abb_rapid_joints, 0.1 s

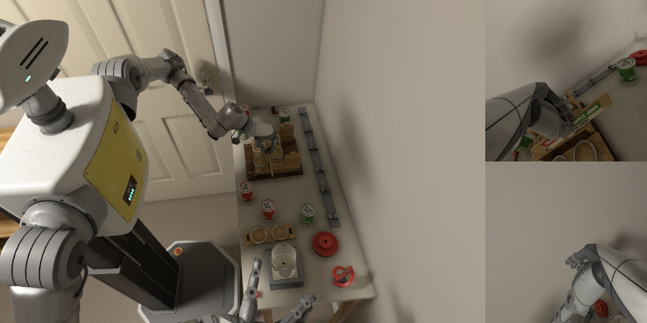R joints -13 35 20 136 -119 49 -83, 476 -256 1266, 54 84 1, 78 -49 -38, 104, tips 9 -10 133, 25 112 135, 7 113 135, -11 113 131. L joints 2 63 -48 126 0 -60 76, 464 330 956, 6 0 -100, -100 -7 -6, 0, tips 17 -42 134, 26 -59 135, 7 -58 135, -11 -46 60. Torso joints 925. Base. Camera 464 -420 1894, -8 60 -80, 99 0 -11
T_ROB_R: MoveAbsJ [-12.8,34.9,20.1,136.0,-118.5,48.8,-83.3], vmax, fine, tool0;
T_ROB_R: g_MoveTo 103.7;
T_ROB_R: Set_thumb [8.8,-9.9,133.1];
T_ROB_R: Set_index [24.9,112.2,134.9];
T_ROB_R: Set_middle [6.5,112.7,135.3];
T_ROB_R: Set_ring [-11.4,113.1,131.3];
T_ROB_L: MoveAbsJ [1.9,62.6,-47.6,126.2,-0.5,-59.9,76.0], vmax, fine, tool0;
T_ROB_L: g_MoveTo 0.0;
T_ROB_L: Set_thumb [17.2,-42.5,134.3];
T_ROB_L: Set_index [25.6,-58.8,135.3];
T_ROB_L: Set_middle [7.4,-58.0,135.1];
T_ROB_L: Set_ring [-10.7,-46.3,60.1];
Set_torso [924.8];
Set_base [0.0,0.0,0.0];

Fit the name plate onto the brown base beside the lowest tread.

T_ROB_R: MoveAbsJ [-12.8,34.9,20.1,136.0,-118.6,48.9,-83.3], vmax, fine, tool0;
T_ROB_L: MoveAbsJ [-7.3,65.5,-44.7,125.1,-6.0,-52.6,78.4], vmax, fine, tool0;
T_ROB_L: Set_thumb [17.2,-61.7,126.7];
T_ROB_L: Set_index [23.1,-49.7,131.8];
T_ROB_L: Set_middle [5.6,-47.6,129.6];
T_ROB_L: Set_ring [-10.7,-45.5,60.6];
Set_base [0.0,-0.1,0.0];
